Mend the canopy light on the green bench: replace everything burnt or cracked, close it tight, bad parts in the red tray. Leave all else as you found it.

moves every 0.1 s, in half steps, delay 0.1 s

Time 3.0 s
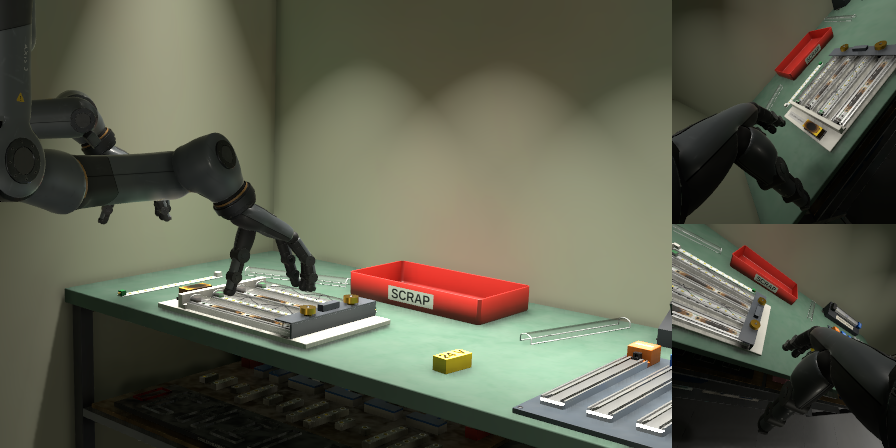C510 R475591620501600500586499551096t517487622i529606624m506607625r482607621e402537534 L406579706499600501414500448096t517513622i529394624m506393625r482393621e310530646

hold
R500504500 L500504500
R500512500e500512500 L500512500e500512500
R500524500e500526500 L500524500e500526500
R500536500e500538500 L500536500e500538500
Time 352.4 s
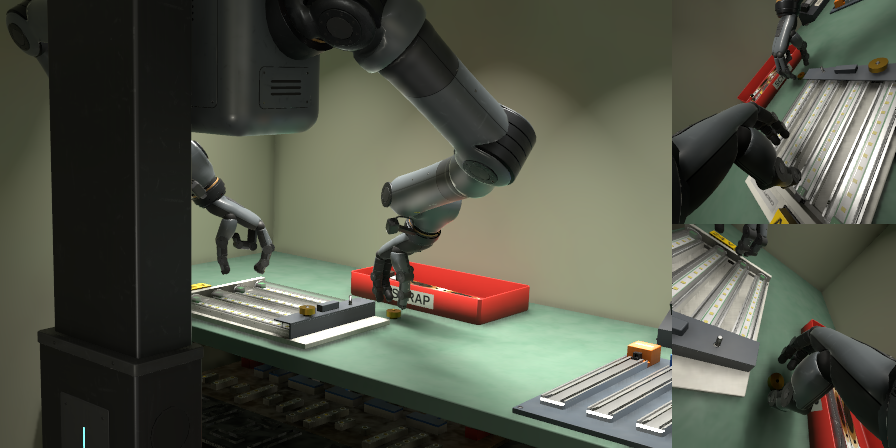C510 R529613692500600500452500588044t517516623i526577625m506577625r487540567e555534590 L458600702500600500406500466048t517485624i526421625m506421625r487460567e369493687

R500520500
hold
hold
hold
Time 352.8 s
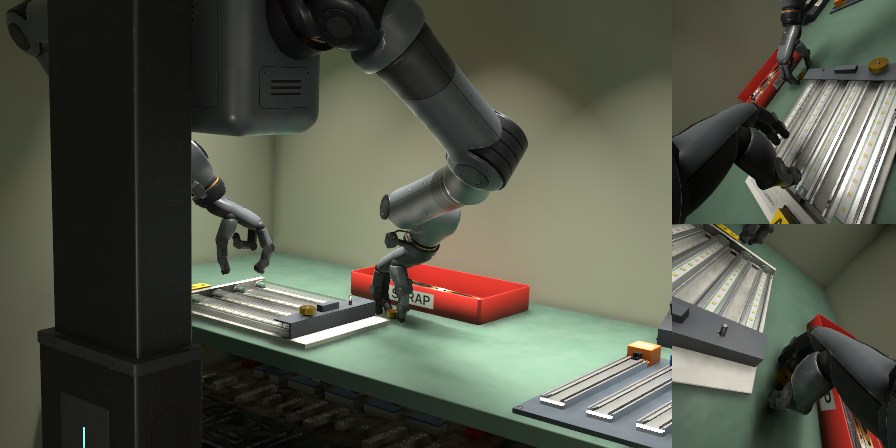C510 R529618692500600500452500588044t517516623i526577625m506577625r487540567e553535591 L458600702500600500406500466048t517485624i526421625m506421625r487460567e369493687

R502500500
Rt500503500i500497500m500497500
Rt500505500i499494500m500495500
Rm500495500
Rt500504500i499494500m500495500
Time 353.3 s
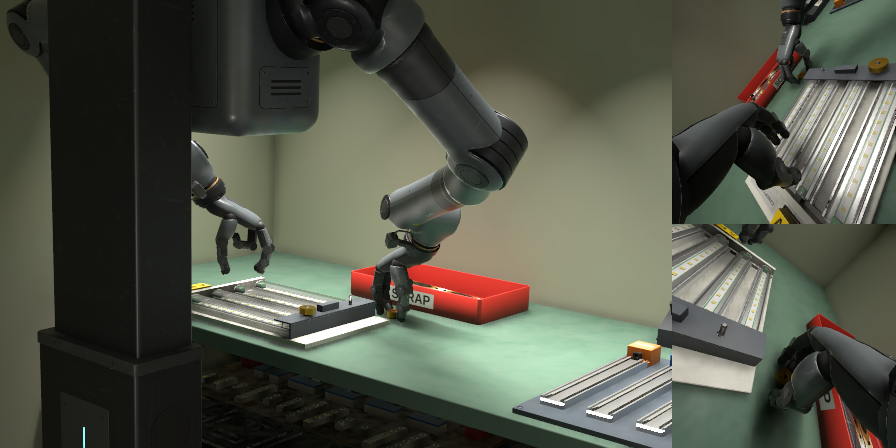C510 R529618692500600500452500588037t517519623i526573625m506573625r487540567e553535591 L458600702500600500406500466048t517485624i526421625m506421625r487460567e369493687

Rt500503500i499494500m500495500
Rt500503500i499494500m500495500
Rt500503500i499494500m500495500
Rt500504500i499494500m500495500
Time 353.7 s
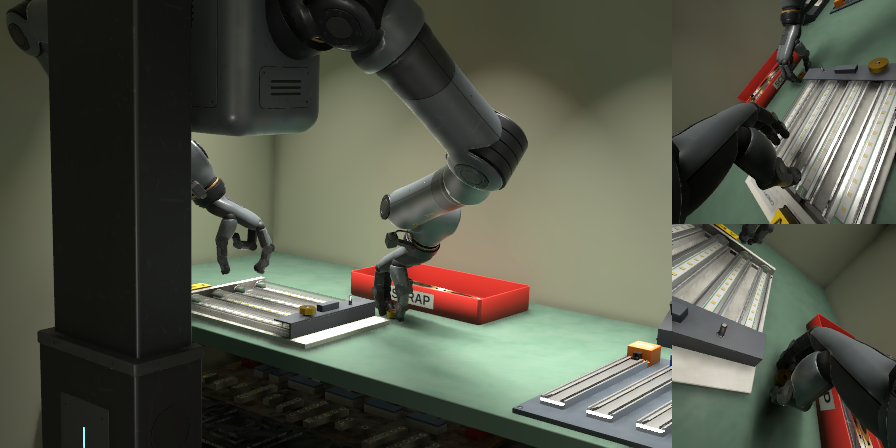C510 R529618692500600500452500588027t517523623i525566625m506568625r487540567e553535591 L458600702500600500406500466048t517485624i526421625m506421625r487460567e369493687

Rt500504500i499494500m500495500
Rt500504501i499494500m500495500
Rt499500500i500498499m500499499
Rt500508498i500496498m500497498r500500499
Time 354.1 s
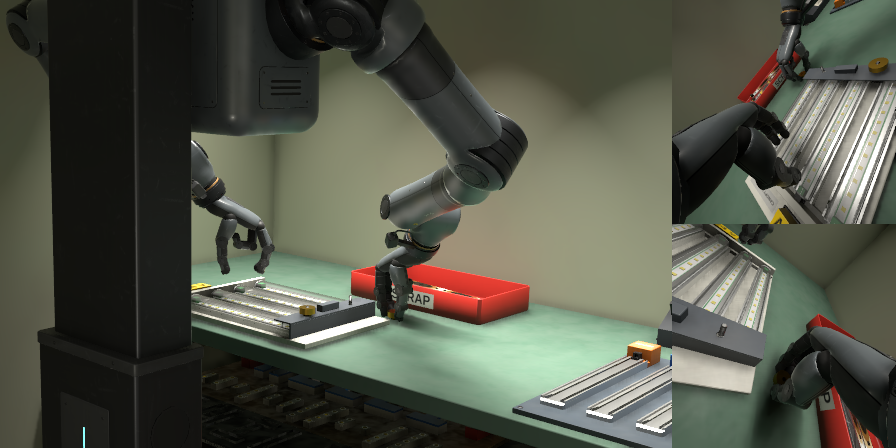C510 R529618692500600500452500588020t517525624i525560626m506563625r487540567e553535591 L458600702500600500406500466048t517485624i526421625m506421625r487460567e369493687

Rt501516495i499493497m500494497r500500497
Rt502521494i499491497m500491497
R500498500r500500497
R500492500i499489497m500490496r500500497
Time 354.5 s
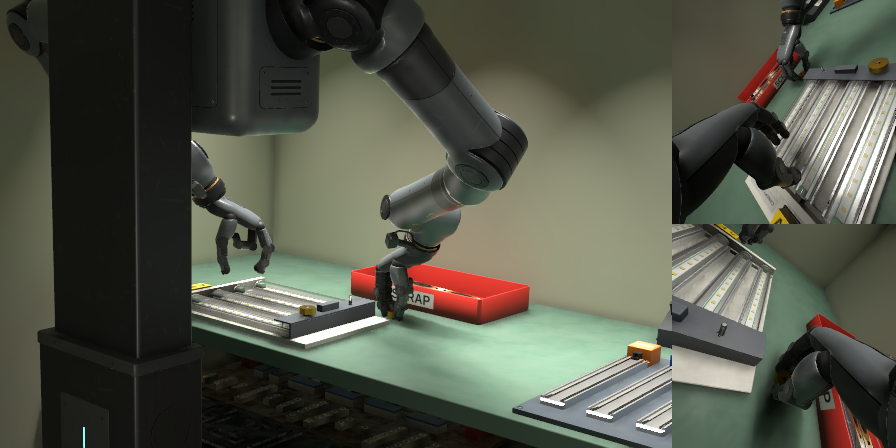C510 R529618692500600500452500588017t516527623i525560625m506563625r487540564e553535591 L458600702500600500406500466048t517485624i526421625m506421625r487460567e369493687

R500484500r500500497
R500474500r500500497
R500468500
R500468500t503519494i499490496r500501497
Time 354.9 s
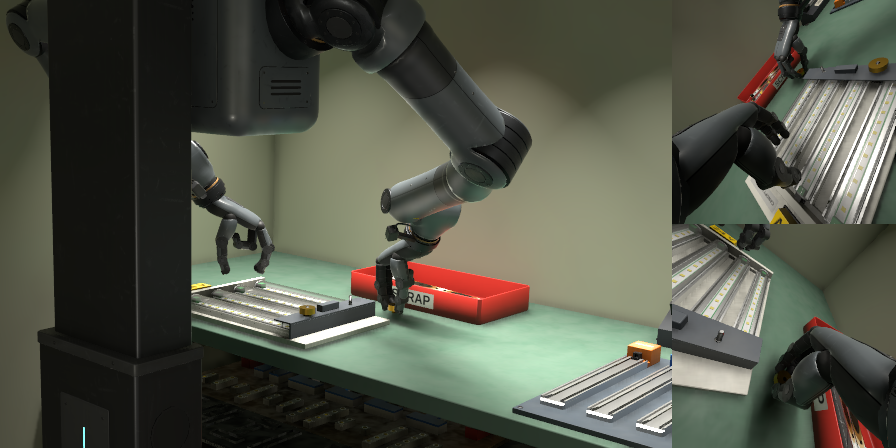C510 R529614692500600500452500588017t516527623i525559625m506563625r487540560e554534590 L458600702500600500406500466048t517485624i526421625m506421625r487460567e369493687

R500472498e514486498
R500482498
Rr500501498
hold
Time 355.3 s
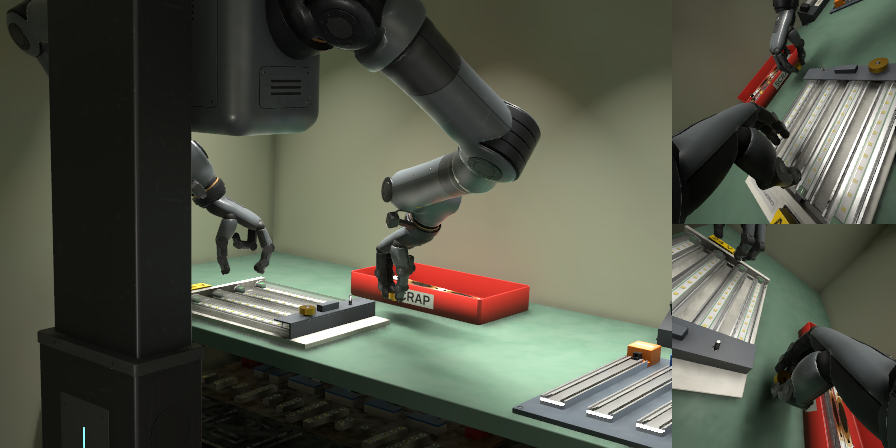C510 R529609692500600500452500588017t517527623i525559625m506563624r487541558e557532589 L458600702500600500406500466048t517485624i526421625m506421625r487460567e369493687

hold
R498488500
R496474498500498500500
R485456488500494500500
R469450476500488500500
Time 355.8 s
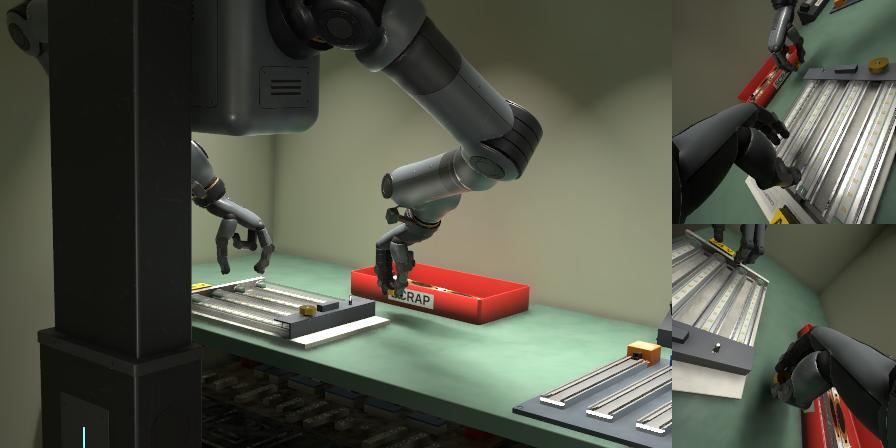C510 R528606692500600500451500587017t517527623i525559625m506563625r486542556e558531588 L458600702500600500406500466048t517485624i526421625m506421625r487460567e369493687

R443462456500480500500
R425482440500474500500
R421496437500472500500
R432502447500476500500
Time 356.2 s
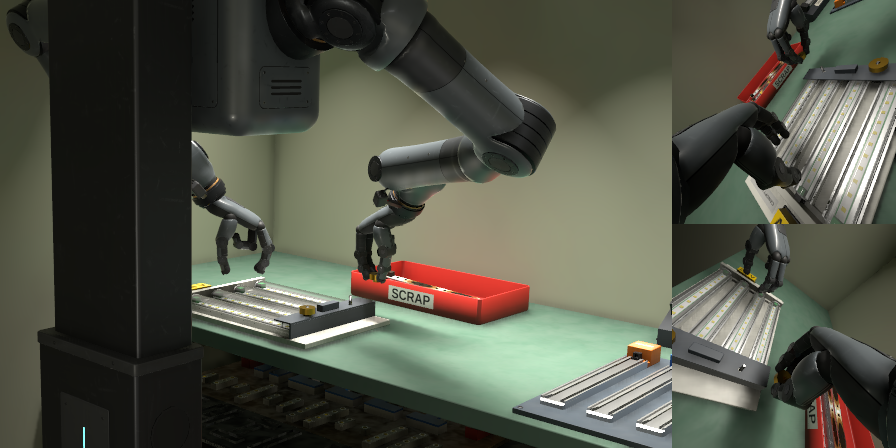C510 R517599683500600500440500580017t517527623i525559625m506563624r486542556e561530583 L458600702500600500406500466048t517485624i526421625m506421625r487460567e369493687

R458512468500484502500
R483520488 L500500500
R498516498
hold
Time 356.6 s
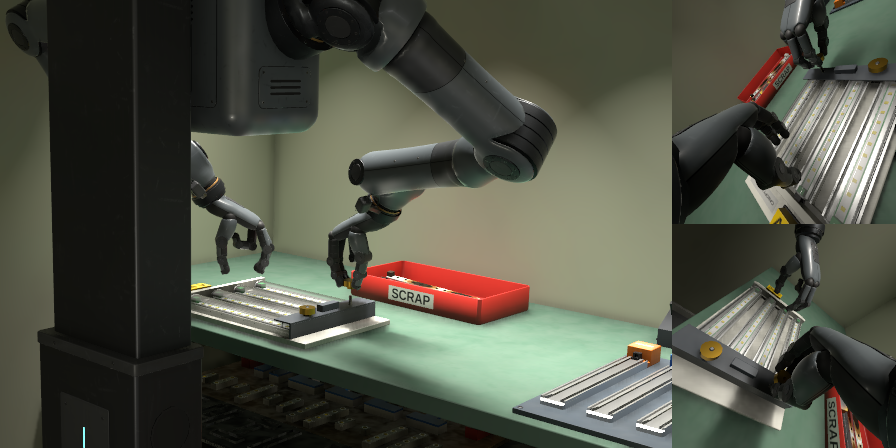C510 R508601676500600501431500572017t517527623i525560625m506563625r486542556e561531581 L458600702500600500406500466048t517485624i526421625m506421625r487460567e369493687

R500500500
hold
hold
hold
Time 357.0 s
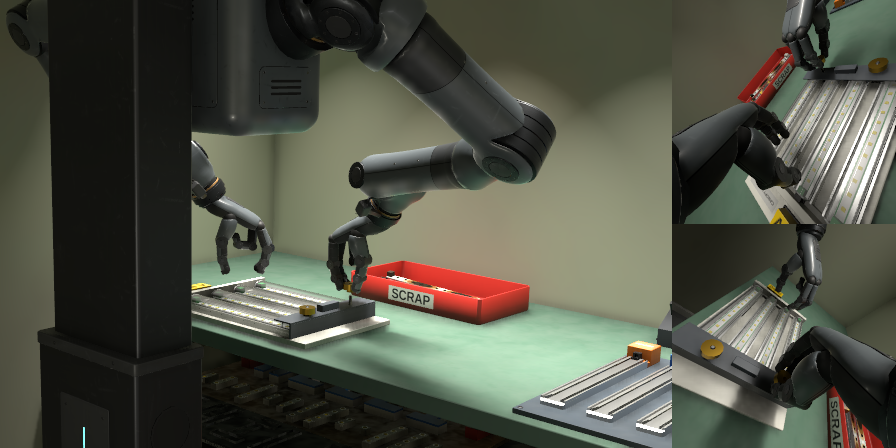C510 R508602676500600500431500572017t517527623i525560625m506563624r486542556e560531581 L458600702500600500406500466048t517485624i526421625m506421625r487460567e369493687

hold
hold
R500506500
R500512498
R500514498
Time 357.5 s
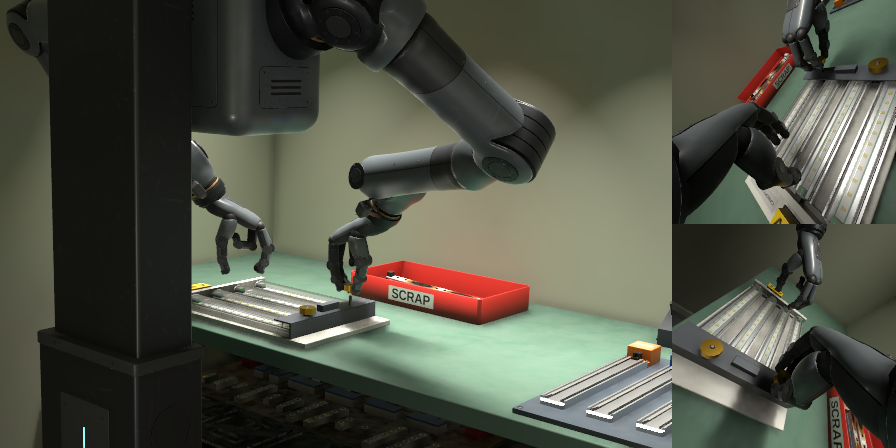C510 R508603676500600500431500572017t517527623i525560625m506563625r486542556e560531581 L458600702500600500406500466048t517485624i526421625m506421625r487460567e369493687

R500512500
R500508500
hold
hold
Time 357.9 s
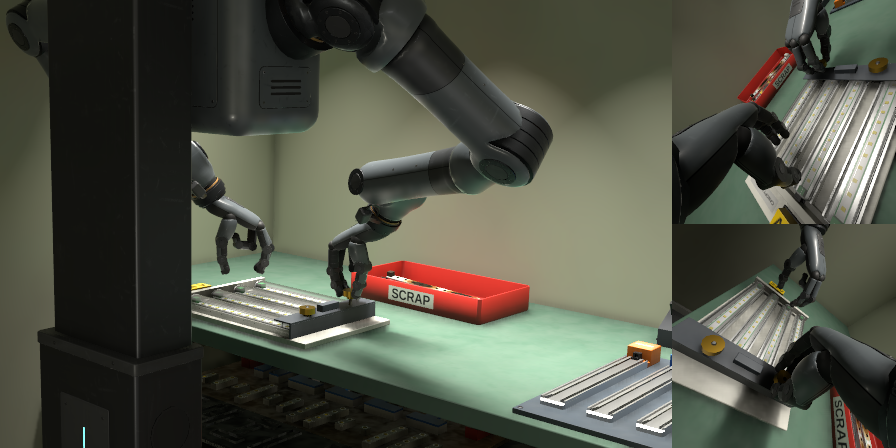C510 R508605676500600500431500572017t517527623i525560625m506563624r486542556e559532581 L458600702500600500406500466048t517485624i526421625m506421625r487460567e369493687

hold
R500502500
R500508500
R500510500
R500508500
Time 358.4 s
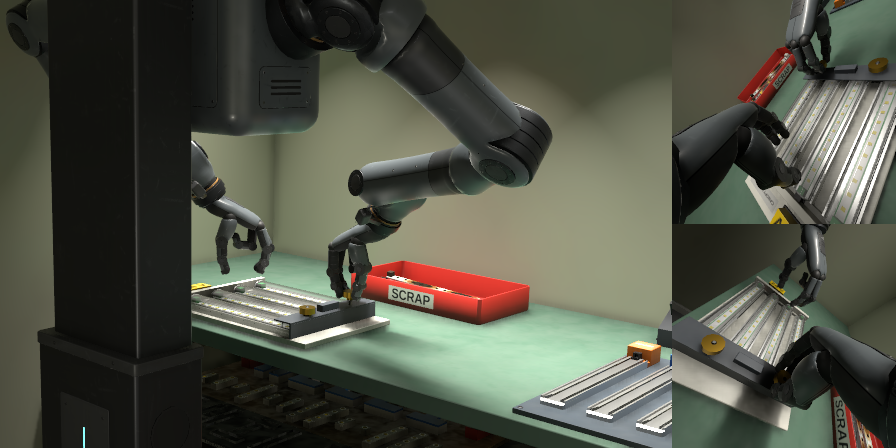C510 R508606676500600500431500572017t517527623i525559625m506563624r486542556e559533581 L458600702500600500406500466048t517485624i526421625m506421625r487460567e369493687

R500504498
R500502498
hold
hold
Rt502514496i499493497m500492497
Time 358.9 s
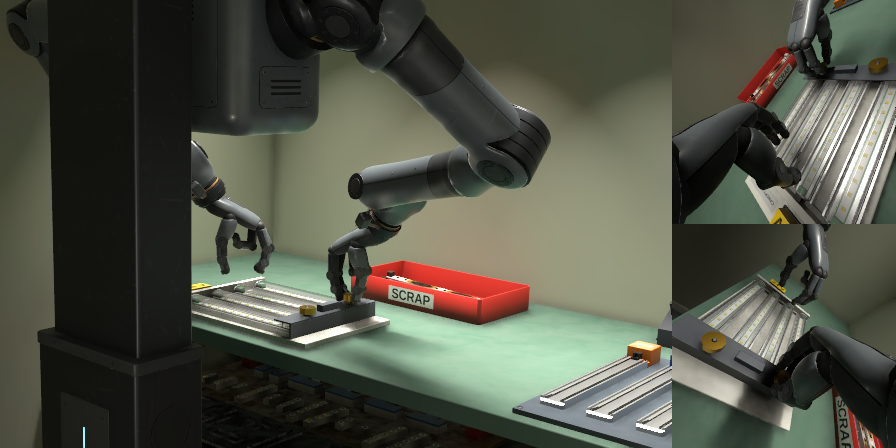C510 R508607676500600500431499572017t517528623i525559625m506563624r486542556e559533581 L458600702500600500406500466048t517485624i526421625m506421625r487460567e369493687

Rt500505499i500497499m500497499
Rt500499500i500501500m500501500
Rt500499500i500501500m500501500
Rt500498500i500502500m500502500
Rt500498500i500502500m500502500
Rt500495500i501507500m500506500r500499502
Rt500490500i501514500m500512499r500499505
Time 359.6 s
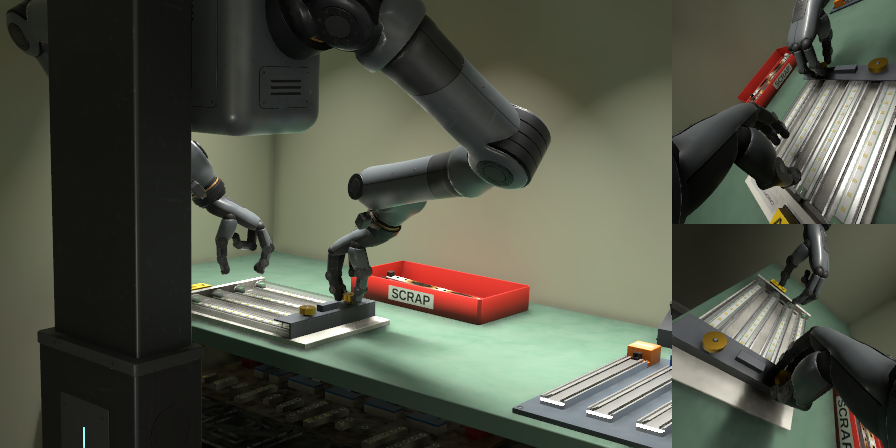C510 R508607676500600500431500572023t517525623i525563625m506566625r487542556e559533581 L458600702500600500406500466048t517485624i526421625m506421625r487460567e369493687

Rt500493500m500509500r500498507
Rt500496500r500499506
Rr500499505
hold
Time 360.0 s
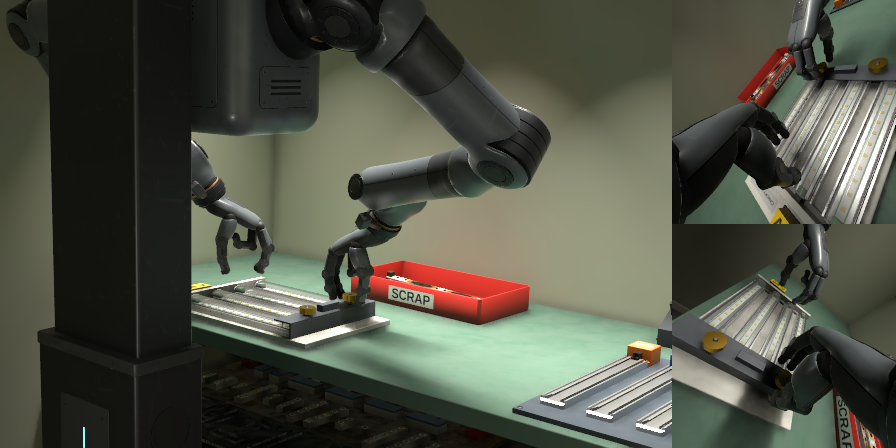C510 R508607676500600500431500572042t517517623i526576625m506576625r487540564e559533581 L458600702500600500406500466048t517485624i526421625m506421625r487460567e369493687

R498498500r500500502 L500502500
R482498500 L500508500
R466498502 L500518498
R456498513 L500528498
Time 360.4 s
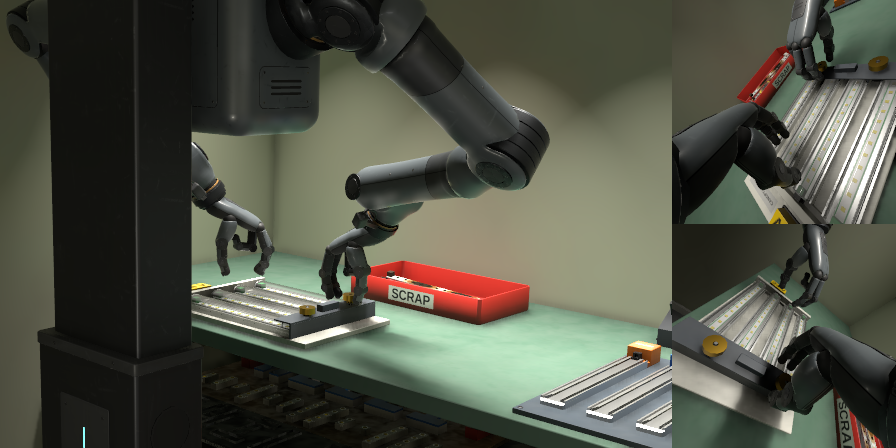C510 R505607676500600500431500572042t517517623i526576625m506576625r487540566e558534581 L458602702500600500406500466048t517485624i526421625m506421625r487460567e369494687

R458498527 L498534500
R479500542 L500532500
R504500547 L500526500
R526500536t498501500 L500520502
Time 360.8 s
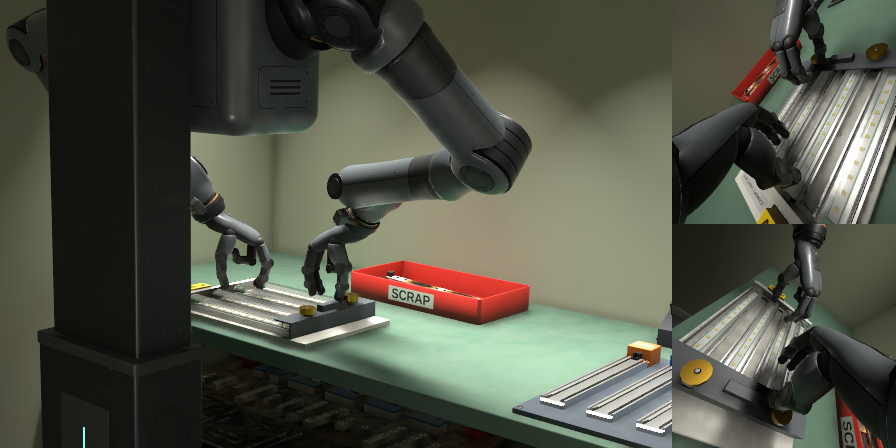C510 R499607682500600500431500572043t520517623i526576625m506576625r487540566e554536587 L458608702500600500406500466048t517485624i526421625m506421625r487460567e370500686

R542502519 L500516500m500499500
R546502502t495497501 L498516500
R540506483t495493501 Lm500498501
R528508467t496489502
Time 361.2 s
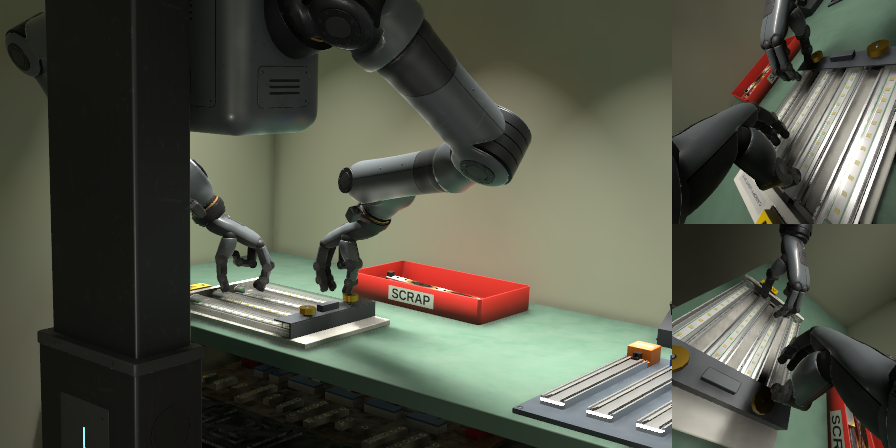C510 R505606685499600501431499572032t517527622i526576625m506576625r487540566e554534590 L458609702500600501406501466048t517486624i526421624m506423624r487460567e370502686

R516508456t499485502 L498516500t500499499m500497501
R490506452t503484502
R466502463t506490501e501508476 Lm500495502
R456500496t504499500e489510505 L494514499t500497500m500494502
